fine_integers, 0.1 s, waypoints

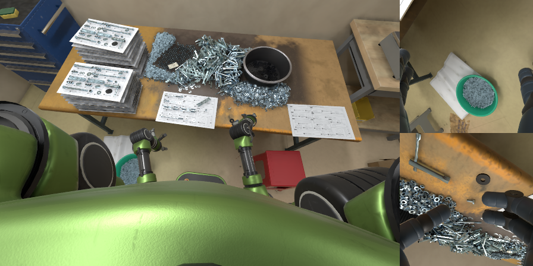R 502 -199 861, 49 3 -87, -51 82 -26, 34, tips 0 -26 129, 12 25 131, -12 25 131. L 358 299 763, 48 14 -87, -62 -65 -45, 126, tips 0 75 145, 12 -74 147, -12 -74 147. Camera 87 6 1662, 36 4 -93, 11 -99 0
50237,-19872,86150,-7930,25121,-1728,3371,0,-2597,12932,1152,2484,13079,-1151,2484,13079,35762,29938,76293,-25217,11043,-5689,12610,0,7517,14543,1151,-7406,14655,-1152,-7406,14655

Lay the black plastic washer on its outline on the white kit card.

50248,-19874,86143,-7836,25138,-1753,3416,0,-2657,12955,1151,2478,13088,-1152,2478,13088,35719,29938,71649,-25260,11004,-5735,12610,0,7520,14542,1151,-7410,14652,-1152,-7410,14652
